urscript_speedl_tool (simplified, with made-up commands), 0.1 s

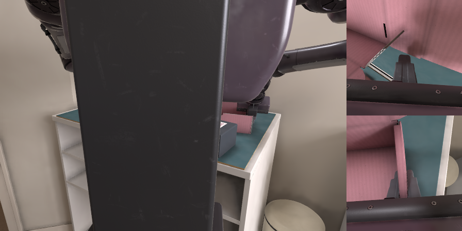R 309 307 863, 16 83 53, 96 0 -29, 9. L 53 290 998, 57 78 26, -81 47 36, 0. Base. Camera 343, 0 32 95, 100 -1 0

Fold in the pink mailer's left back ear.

right: speedl(in_tool([-0.002, -0.003, -0.007, 0.00, 0.00, 0.00]), a=5)
right: rq_move(240)
left: speedl(in_tool([0.095, -0.089, -0.001, -0.08, -0.01, -0.01]), a=5)
left: rq_move(255)
set_base([0.000, 0.000, 0.00])
